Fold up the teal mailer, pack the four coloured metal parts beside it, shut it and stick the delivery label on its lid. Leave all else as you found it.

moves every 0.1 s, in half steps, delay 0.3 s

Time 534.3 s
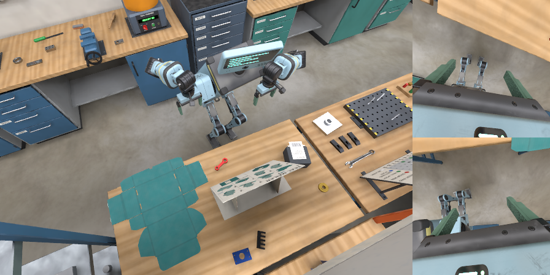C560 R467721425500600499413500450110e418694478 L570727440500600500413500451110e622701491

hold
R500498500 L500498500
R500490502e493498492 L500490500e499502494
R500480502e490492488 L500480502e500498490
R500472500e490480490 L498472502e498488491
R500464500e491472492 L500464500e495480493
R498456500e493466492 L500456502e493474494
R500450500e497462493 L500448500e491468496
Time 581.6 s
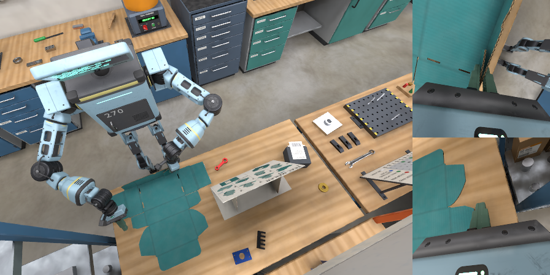C560 R379778276533576444408512462000e293723339 L432774354477597489452499588008e498703415

L503506497505508487509
L506508496507508483500
L505506498507508483500
L503502499
L501502498502502496500
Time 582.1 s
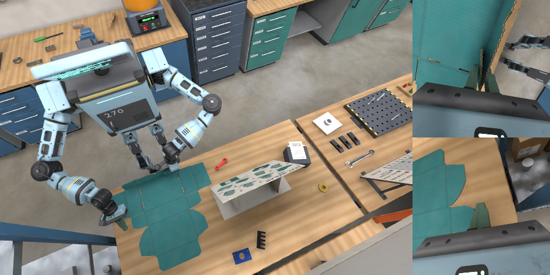C560 R379778276533576444408512463000e293723339 L433774354481598491455500589017e496702413

hold
hold
L500500500500500500491
L500500500500500500491
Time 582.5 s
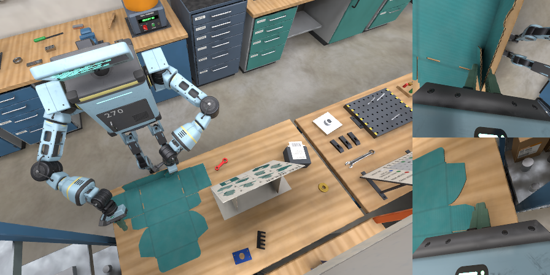C560 R379778276533576444408512463000e293723339 L434775354489599494458500591017e494701409

L499500502502500501495
hold
hold
hold
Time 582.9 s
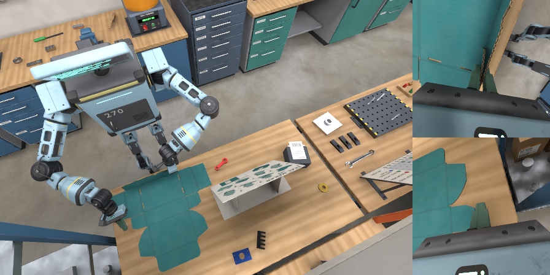C560 R379778276533576444408512462000e293723339 L434775354489599494458501591008e494701409

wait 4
L500500500500500500500
hold
hold
L498494504494496515500
L496488505489492526500
L498492506493494521500
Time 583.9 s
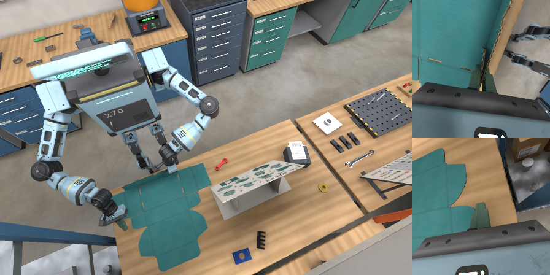C560 R379778276533576444408512462000e293723339 L434775354489599495458500591007e494701409

hold
hold
hold
R509500504e506496496 L500500500499500502500
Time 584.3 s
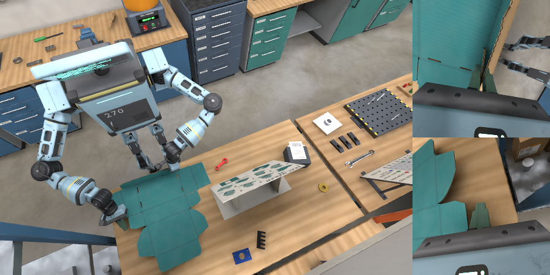C560 R379778276533576444408512462000e293723339 L433774355477597489455499589007e498702415

R520500508e513498495
R524500510e516502498
R520496508
R520476508
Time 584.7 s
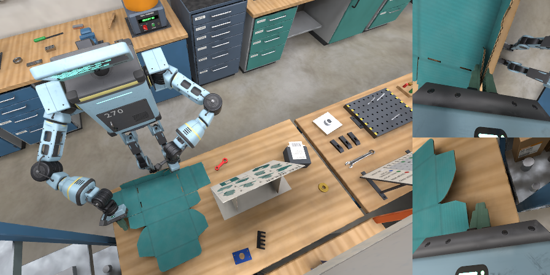C560 R380778276533576444408512462000e294723339 L433774355477597489455499589007e498702415

R525458512502500501500
R532452517508498506500 L496500498499500502500
R537460520518496509500 L495500496500500500500
R540484525524498514500 L495502496502502494500
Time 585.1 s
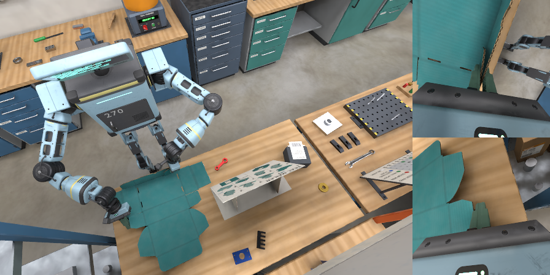C560 R385775278532576444408512463000e297723338 L434774355478597490455499589007e498702415

R540504529525498519500 L494504498504502491500
R546510530524496521500 L493504497505500489500
R550508525518498518500 L494502498504500491500
R553512524509500515500e575488501 L496504498503500493500
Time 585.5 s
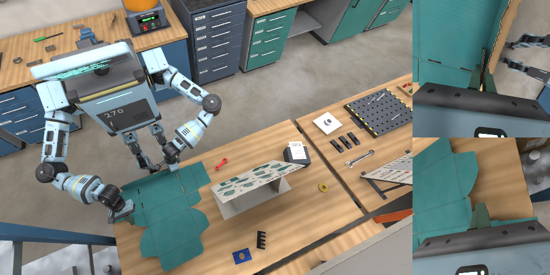C560 R393769282526586455408509463000e305718335 L433774354481598491455499589007e497702414

R549520522503500510500 L498506499502500494500
R546528519500500506500
R543536517 L500502500
R533544514 L500502500501502498500
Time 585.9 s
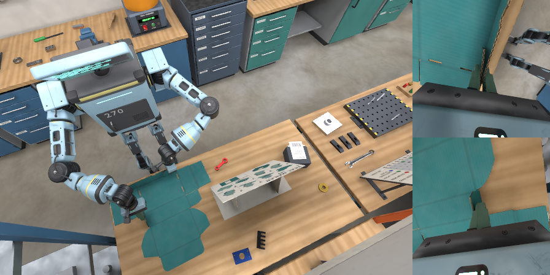C560 R404771288516593465407502463000e322716334 L432775354488599494455500589007e494702409

R521542511
R494502500
R467458491500498500500
R450440486499490502500
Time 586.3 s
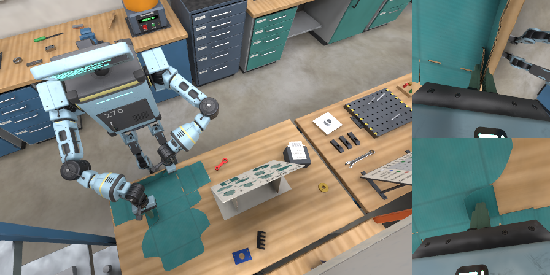C560 R412780291514593465407500463000e333719337 L432776354489599494455501589007e493702409

R445446492501480503500
R444452501502472505500e432470481
R446460510501466507500
R452470523501464509500
